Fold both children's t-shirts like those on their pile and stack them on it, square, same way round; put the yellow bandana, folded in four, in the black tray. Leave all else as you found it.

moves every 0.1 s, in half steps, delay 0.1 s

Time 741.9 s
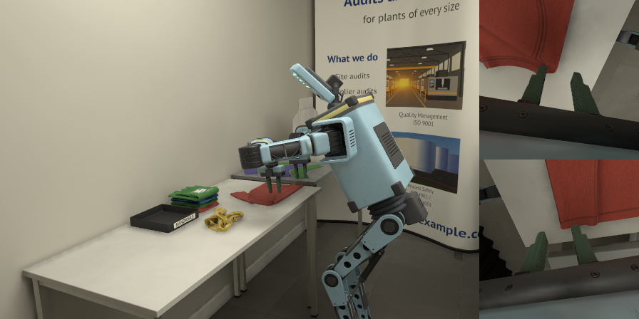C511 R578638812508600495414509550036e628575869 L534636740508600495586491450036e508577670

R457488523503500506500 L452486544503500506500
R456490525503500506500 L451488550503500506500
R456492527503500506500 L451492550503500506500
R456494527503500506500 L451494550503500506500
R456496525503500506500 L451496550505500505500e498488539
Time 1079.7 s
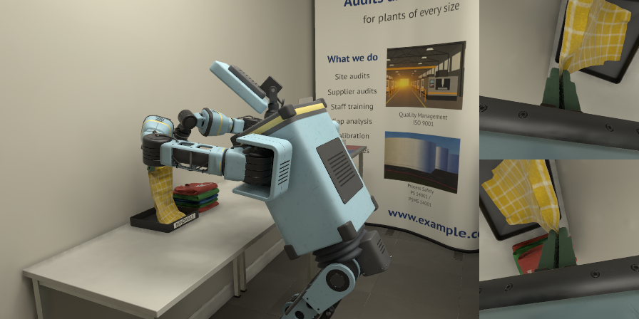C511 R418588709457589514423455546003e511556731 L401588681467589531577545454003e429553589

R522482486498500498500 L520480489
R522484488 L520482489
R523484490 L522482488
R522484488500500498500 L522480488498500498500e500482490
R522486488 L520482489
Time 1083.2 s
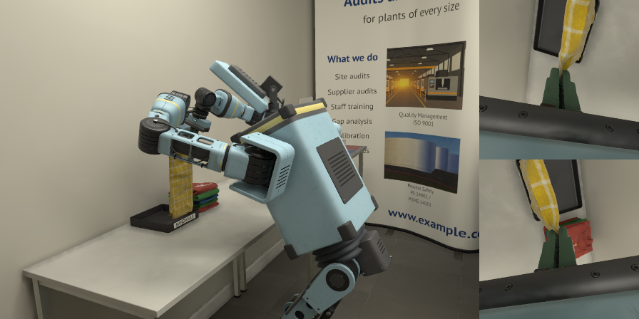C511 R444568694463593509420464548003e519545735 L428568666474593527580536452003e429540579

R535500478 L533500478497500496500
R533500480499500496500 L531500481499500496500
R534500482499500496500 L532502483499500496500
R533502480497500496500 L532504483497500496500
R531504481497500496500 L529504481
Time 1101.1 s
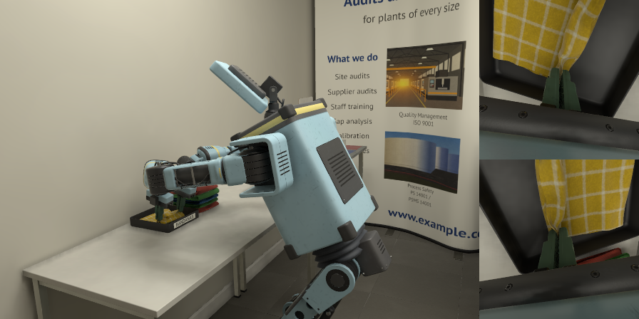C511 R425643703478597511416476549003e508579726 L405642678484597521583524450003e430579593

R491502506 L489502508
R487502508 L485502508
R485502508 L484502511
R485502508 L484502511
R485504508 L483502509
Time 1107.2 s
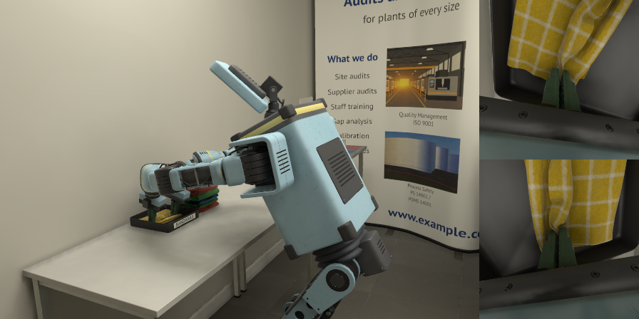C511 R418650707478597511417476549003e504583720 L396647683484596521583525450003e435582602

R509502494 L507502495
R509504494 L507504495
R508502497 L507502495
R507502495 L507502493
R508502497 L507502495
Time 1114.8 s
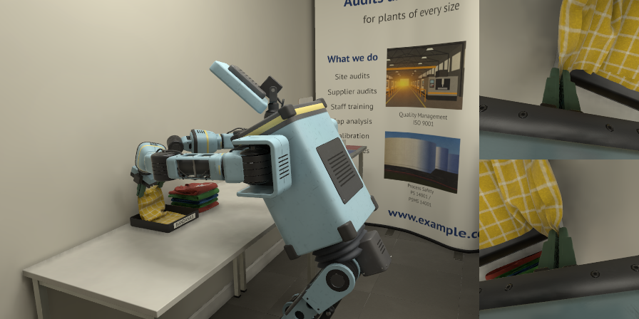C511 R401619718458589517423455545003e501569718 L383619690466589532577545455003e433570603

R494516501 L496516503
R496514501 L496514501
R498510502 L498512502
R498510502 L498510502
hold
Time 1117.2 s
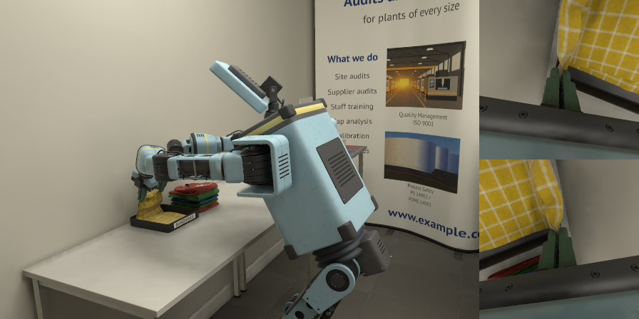C511 R403623716461591515422459546003e501571719 L385623689469590530578542454003e433571602

R516502489497500494500 L516500489497500494500
R518502489497500492500 L516500489497500494500
R518502489497502492500 L516500489497500492500
R518502487497502492500 L516500489495500493500
R518506487497500492500 L516502489495500495500
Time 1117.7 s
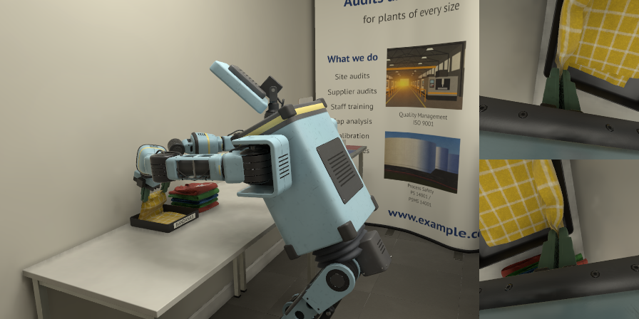C511 R408623713467593513420465548003e502571720 L390623686475593527581536453003e432570600

R518508489497500492500 L518506489495500495500
R518510489497500492500e503496504 L516510489495500493500
R518512489497500492500 L517512491495500493500
R516512489497500494500 L517512491497500494500
R516516489497500492500 L516514489495500495500
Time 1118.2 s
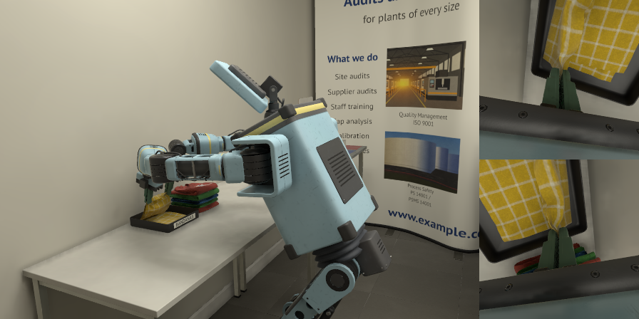C511 R413626710473596510418471549003e503571721 L394626683480595523582529451003e432571599

R517514491497500492500 L515514490495500495500
R517516491497500492500 L515516492495500493500
R517516491497500494500 L513516492495500493500
R515516490497500494500 L513514492497500494500
R515516492499500494500 L513514492497500494500
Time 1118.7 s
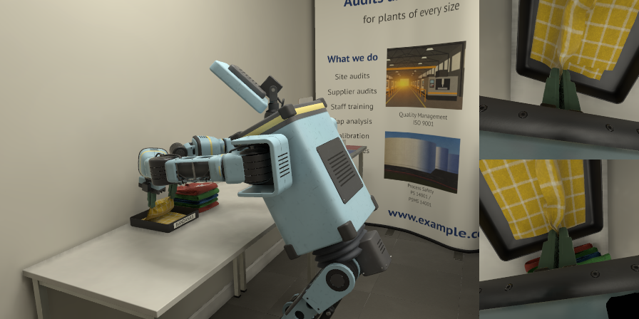C511 R417630708479597508416478550003e504573722 L398630681485597519584523450003e431573598

R513516492499500492500 L513516492497500494500
R513518492497500492500 L513516492495500495500
R513518492497500494500 L511516492495500495500
R515518493497500494500 L511518492497500494500
R513518494499500494500 L511518494497500494500
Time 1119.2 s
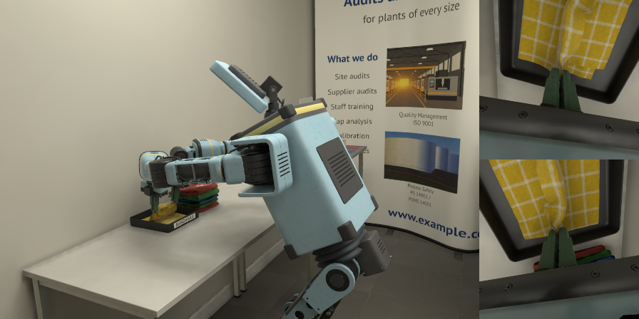C511 R421635706485599506415484550003e504575722 L401634679490598516585517450003e432575598

R511520492499500494500 L511518494497500494500
R511520492497500494500 L511518494497500494500
R511520494497500494500 L509520492497500494500
R509520494497500494500 L507518495495500497500
R509520494497500494500 L508518497495500497500
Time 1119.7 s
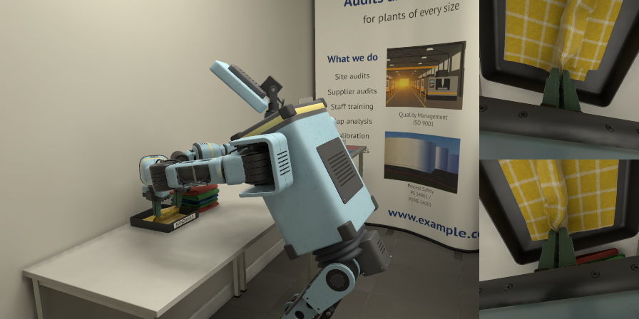C511 R424640704490599504414489550003e504578721 L404639677495599513585511449003e432578598

R508518497497500496500 L508518497495500497500
R506516497497500496500 L508516497497500496500
R506516497497500496500 L506514497497500496500
R503514495497500496500 L504512497497500496500
R504512497 L504512497
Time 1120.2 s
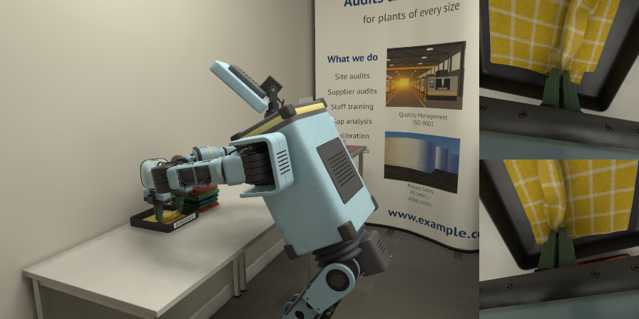C511 R426645703493600501414494550003e504581720 L406643677498599510586507449003e433580600

R502508498500500498500 L504510497498500498500e501496504
R502508500500500498500 L502508498
hold
hold
hold
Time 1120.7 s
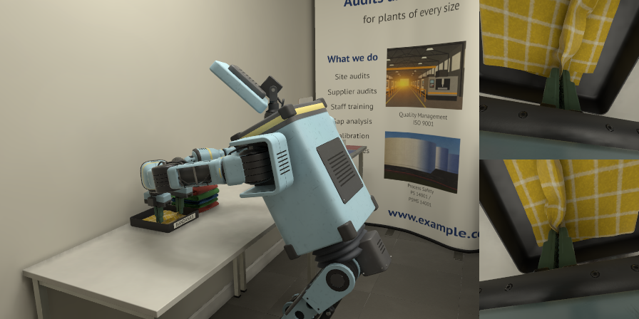C511 R426646703495600501414495550003e504582719 L406645676499600509586506449003e433580600

hold
R500502500500500498500 L502502500500500498500
R500504498 L502504500
R502506498498500498500 L502506500498500498500
R502506500498500498500 L502506500497500496500
R502508502497502496500 L502506500
R500508500 L502506498497500496500
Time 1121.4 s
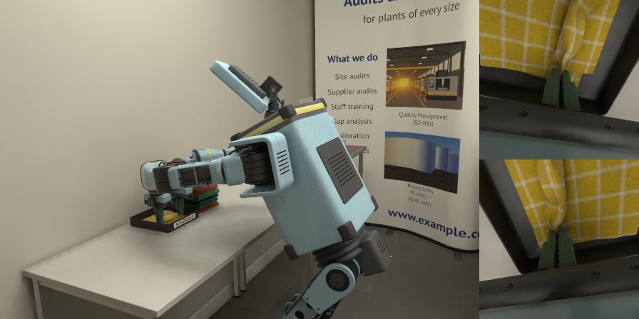C511 R426647702496600500414497551003e503582718 L406646676501600508586503449003e434581602

R500506498499500496500 L502508498
R500506500 L502508500
R502506500498500498500 L502506500500500498500
R502504500498500498500
R500502500 L502504498498500498500
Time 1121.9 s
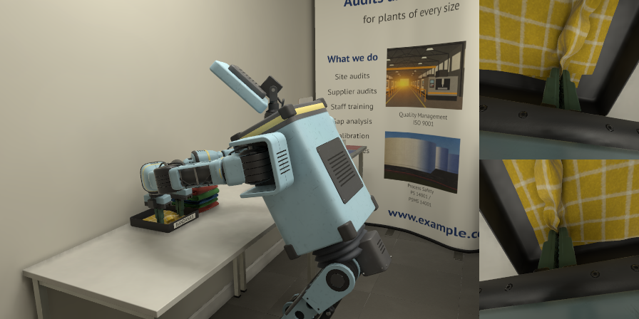C511 R427649702499600498414500551003e502583717 L407647676503600507586501449003e435581602

hold
L500504500
hold
hold
R508500497500500500532 L507504495500500500540
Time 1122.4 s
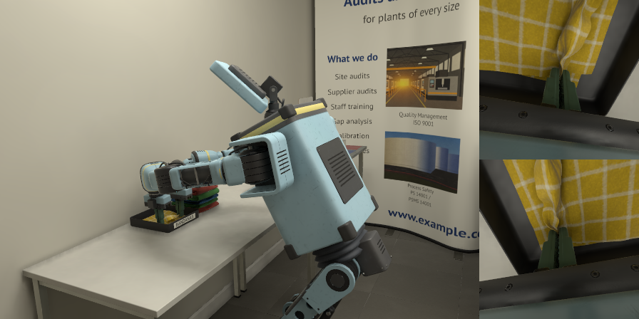C511 R427649702499600498414500551003e502583717 L407647676503600506586500449003e435581603

R513500492e508494515 L516502489500500500540
R517502491 L520502487500500500536
R515500492 L518498489
R509500494 L511500494
R504500497
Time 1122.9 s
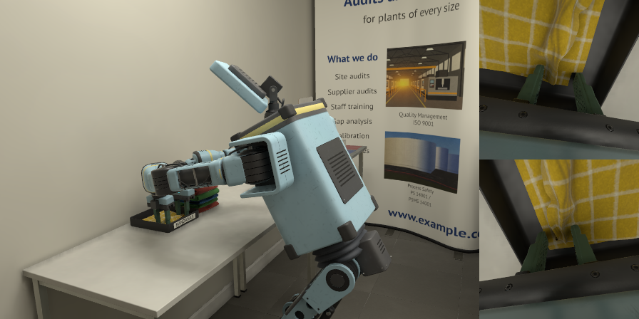C511 R430649700499600498414500551035e504583720 L411648673503600506586500449044e433582598

L500500500
hold
hold
R500496500 L500498500
R500494500 L500496500
R500490500 L500492500
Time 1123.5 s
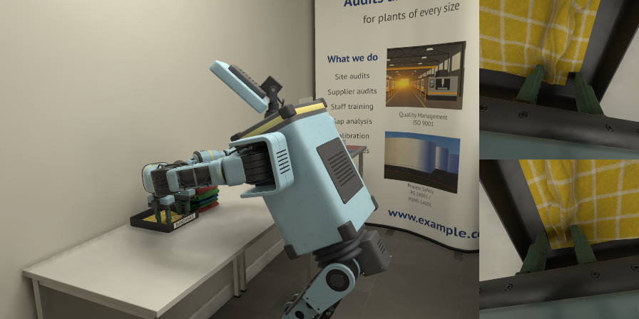C511 R430649700499600498414500551035e504582720 L411648673504600506586500449044e433582598

R500488500 L500490500
R498484500500500498500 L498488500498500500500
R500484500 L498488500
R500484500 L498488502498500498500
R500486502 L498490502
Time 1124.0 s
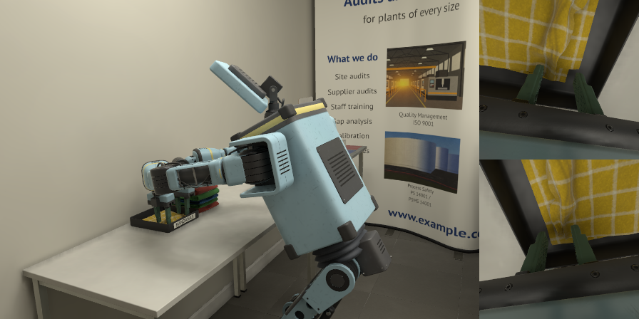C511 R430645700500600498414501551035e504581721 L411645673504600505586499449044e433580599

R500488502500500498500 L499492504498500500500
R500490500 L497494505498500500500
R496492501 L495496505
R492496503 L491498506
R487498508 L489500508
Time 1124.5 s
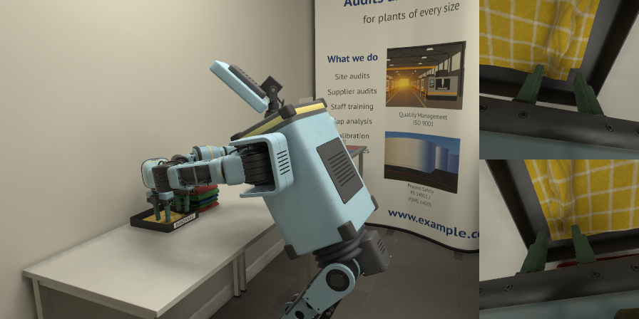C511 R429643701501600498414502551035e503579720 L410643674504600504586498449044e434579601

R484498511 L487500510
R483498509 L487500510
R487500508 L489498508
R494504503 L491500508
R500510502 L491502506
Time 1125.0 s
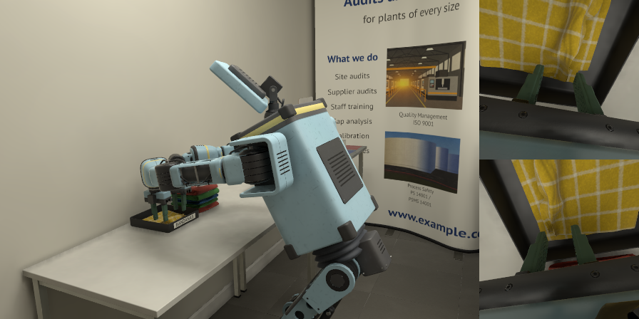C511 R426642703501600498414502551035e501579717 L407643677504600504586498449044e436579606

R502516500 L493508505
R502518500 L494512503
R504516497 L494514503
R506514497 L494512503
R508514497 L495510505
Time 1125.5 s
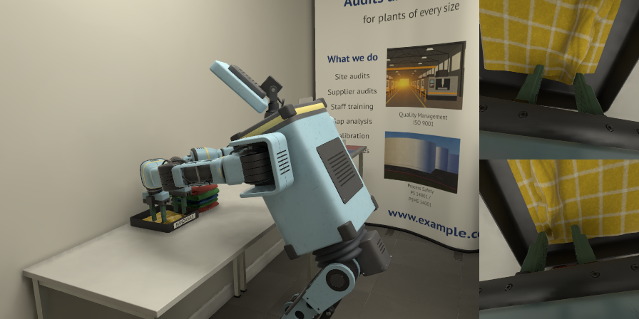C511 R427646702501600498414502551035e502581717 L405645678504600504586498449044e438580609

R506512497 L494510503
R504510497 L494508503
R504508497 L496508503
R502506498 L498506502
R502504500 L498504500
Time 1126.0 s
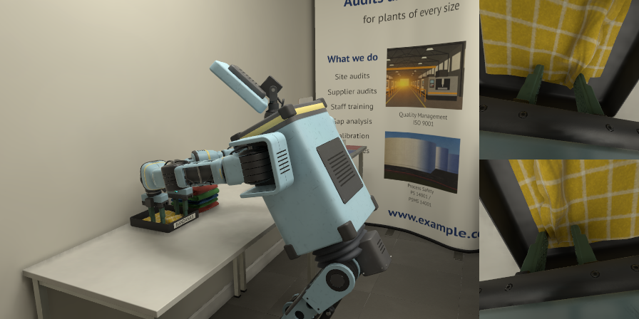C511 R428649702501600498414502551035e503583717 L404647679504600504586498449044e440581611

R500504498
R500502500
hold
hold
R500502500 L500502500
hold
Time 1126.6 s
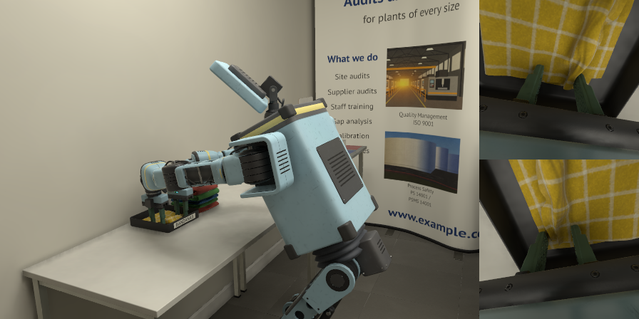C511 R428650702501600498414502551035e503583717 L403648679504600504586499449044e440582611

L500502500
hold
hold
R500502498 L500502500
R500504500 L500504500
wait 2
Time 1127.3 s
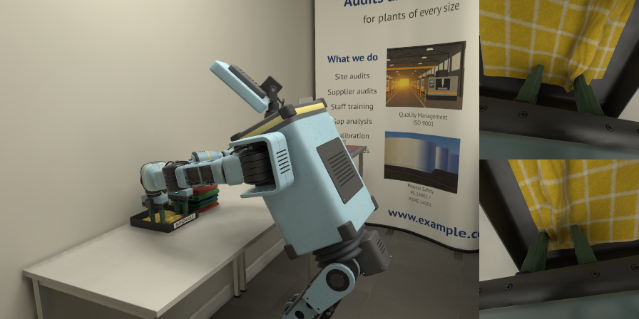C511 R428650702501600498414502551035e503584717 L403648679504600504586499449044e440582612

hold
hold
R500502500 L500502500
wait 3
R500502498 L500502500
R500504498 L500504500
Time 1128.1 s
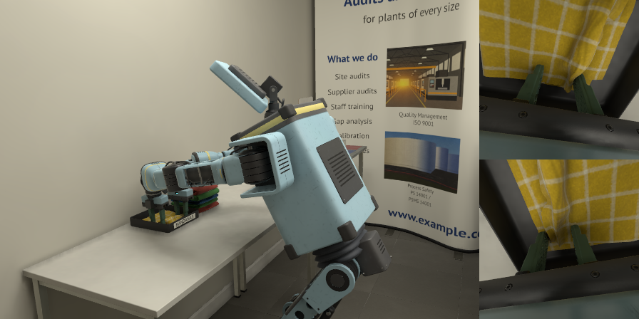C511 R428651702501600498414502551035e503584717 L403649679504600504586499449044e441582612

hold
hold
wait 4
L500504500500500498500
hold
L502504498500500498523
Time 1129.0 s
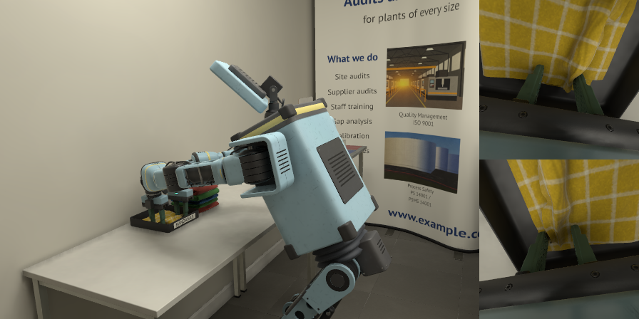C511 R428651701501600498414502551035e503584717 L403649679504600504586499449044e441582612

R500498500 L507502495
R500496500 L516502489
R500492500 L515502490
R500488500 L507502495500500500500
R500484500
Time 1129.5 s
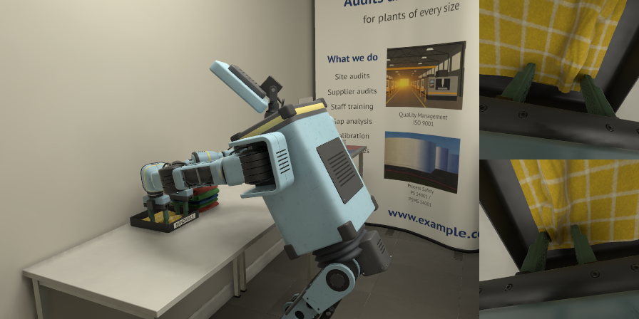C511 R428649701501600498414502551035e503583717 L406649677504600504586499449067e438583607

R498484500
R498484500e499484504
R500484500
R500484502
R498486502
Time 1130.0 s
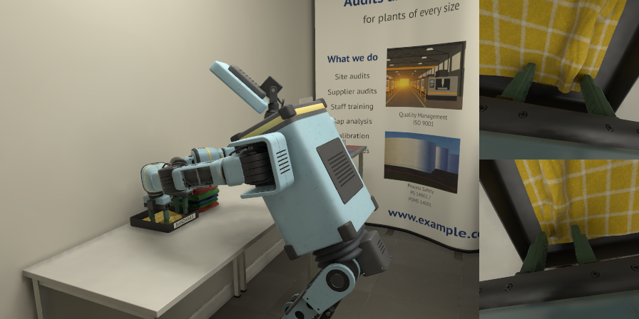C511 R428645701501600498414502551035e503580719 L406649677504600504586499449067e438583607

R498488502
R498492500
R494494503
R491496506
R489496508
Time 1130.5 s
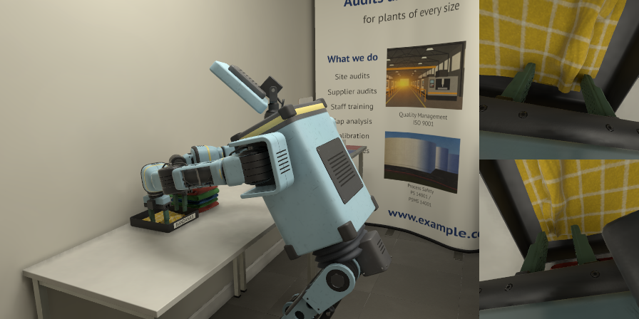C511 R427643702501600498414502551035e502579718 L406649677504600504586499449067e438583607

R489498506
R490504504
R494512503
R498518500
R500518500
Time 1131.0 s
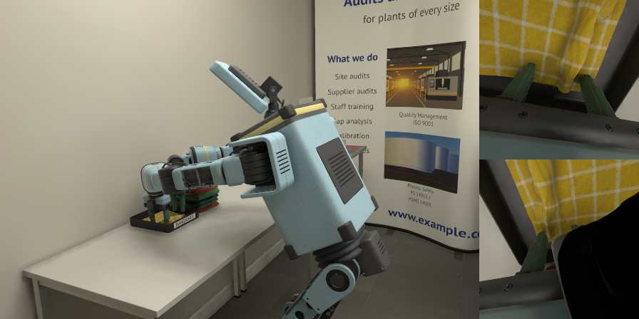C511 R425645703501600498414502551035e500580715 L406649677504600504586499449067e438583607

R500518500
R500516500 L500502500
R500516500
R500514500
R500512500
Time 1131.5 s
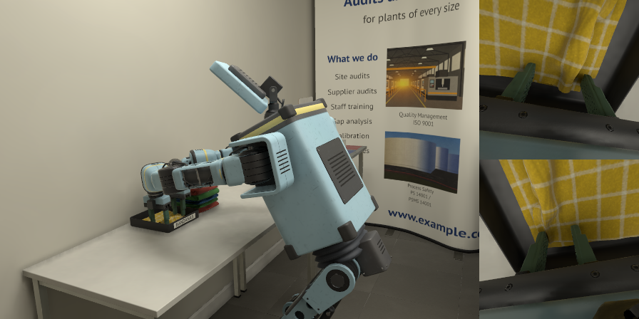C511 R425649703501600498414502551035e500582714 L406649677504600504586499449067e438583607

R500510500
R500508502
R500506502
R500504500
hold
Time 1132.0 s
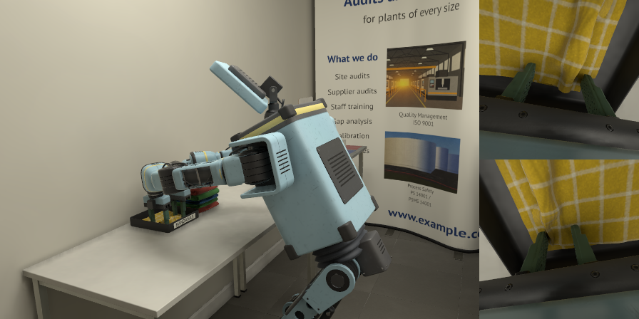C511 R425651703501600498414502551035e500583714 L406649677504600504586499449067e438583607

hold
L500498500
R498502500500500502500 L502494500500500500500
L502492500500500502500
R500502500500500502500 L502492498e494488489
R500502500500500502500 L504494497
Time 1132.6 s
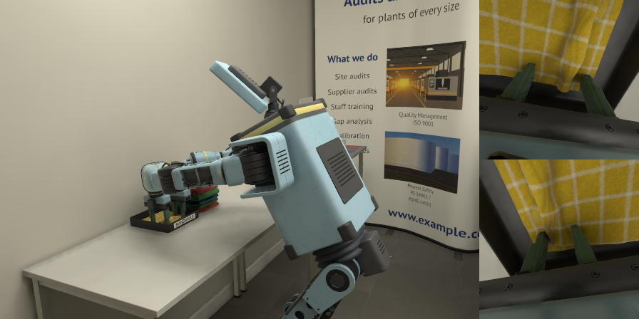C511 R425651703500600498414501551035e501583714 L406648677503600504586500449067e437582606

R500502500502500502500 L506496497
L506500497500500500500
R500502500
hold
hold
